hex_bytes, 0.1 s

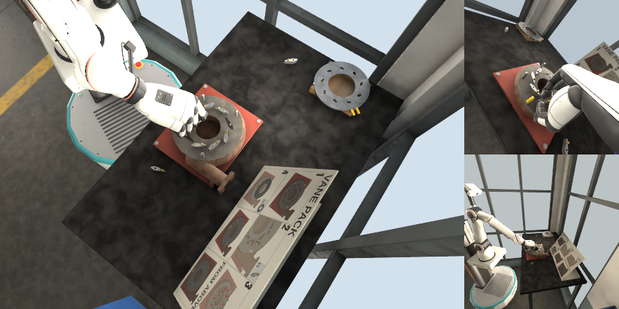R -134 835 380, 8 100 -4, 98 -8 -16, 0, tips 24 51 154, 26 80 157, 9 64 89, -15 61 79, -31 59 72. Base. Camera 881, 0 95 32, 100 0 0

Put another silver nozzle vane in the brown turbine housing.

800800800800800800FC78027ED8018018107FF800800800800800800800800800800800800
